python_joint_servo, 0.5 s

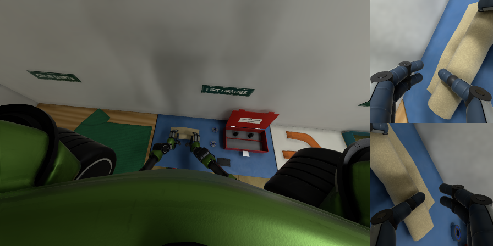R joints -43 -21 83 1 -29 49, 382 -33 68, 89 16 -42, 45 -39 80, 22, tips 0 -19 144, 12 21 146, -12 21 146. L joints -16 -25 86 30 -35 -2, 389 100 69, 88 -23 -42, -48 -36 -80, 24, tips 0 20 145, 12 -21 147, -12 -21 146. Torso joints 833. Base. Camera 87 6 1014, 39 4 -92, 10 -100 0
right.servo_j([-0.745, -0.372, 1.454, 0.021, -0.505, 0.858])
right.gripper.move(0.022)
right.move_thumb(0.000, -0.019, 0.144)
right.move_index(0.012, 0.021, 0.146)
right.move_middle(-0.012, 0.021, 0.146)
left.servo_j([-0.285, -0.441, 1.499, 0.525, -0.615, -0.036])
left.gripper.move(0.024)
left.move_thumb(0.000, 0.020, 0.145)
left.move_index(0.012, -0.021, 0.147)
left.move_middle(-0.012, -0.021, 0.146)
torso.move(0.833)
base.move(0.000, 0.000, 0.000)

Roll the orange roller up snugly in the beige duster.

right.servo_j([-0.659, -0.331, 1.429, 0.112, -0.529, 0.708])
right.gripper.move(0.030)
right.move_thumb(0.000, -0.027, 0.147)
right.move_index(0.012, 0.022, 0.146)
left.servo_j([-0.253, -0.391, 1.471, 0.521, -0.653, -0.052])
left.gripper.move(0.034)
left.move_thumb(0.000, 0.030, 0.147)
